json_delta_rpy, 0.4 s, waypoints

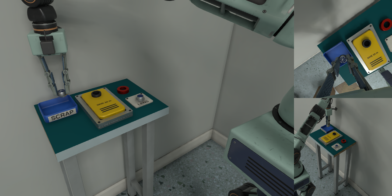R 576 405 92, -1 0 -100, -22 -98 1, 25. Camera -88 455 406, 75 -43 -51, -50 -87 0

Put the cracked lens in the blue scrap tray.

{"arm": {"position": {"x": 0.9, "y": 15.7, "z": -16.5}, "rotation": {"roll": 0.2, "pitch": -0.3, "yaw": 0.0}, "grip": 0.15}}
